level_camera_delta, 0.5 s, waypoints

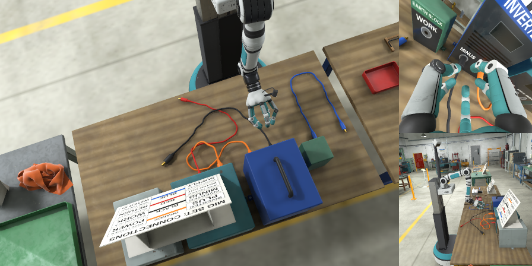R 150 1338 497, 27 45 -85, -95 28 -16, 42, tips 0 -28 147, 28 -9 146, 17 24 146, -17 24 147, -28 -9 146. Base. Camera 1490, -9 94 33, 99 10 0

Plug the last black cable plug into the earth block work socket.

R500500500500500500501t500500499i500500500m499499500r500500500l500500500 B496468498
